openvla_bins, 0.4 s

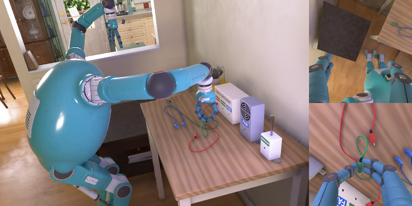R 242 71 1184, 16 87 46, -87 -9 48, 7, tips 0 -12 145, 12 12 146, -12 11 146. L -229 -354 1556, 13 90 42, 49 31 -82, 126, tips 0 75 145, 12 -74 147, -12 -74 147. Base. Camera 665, -13 -90 -42

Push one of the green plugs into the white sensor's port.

151 157 62 133 166 146 0 128 128 128 128 128 128 128 128 128 128 128 128 128 128 128 255 128 128 128 128 128 128 128 128 128 128 128 128
